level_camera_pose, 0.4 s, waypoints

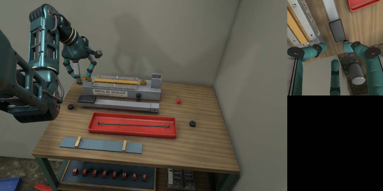R -223 432 634, -2 100 2, -80 0 -61, 39, tips 0 -28 153, 24 14 153, -24 14 152. Base. Camera 574, 2 63 78, 100 -4 0
R444608408498600502420500439039t500500500i500500500m500500500 B500500500

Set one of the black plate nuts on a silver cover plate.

R432608403499600500459500409039
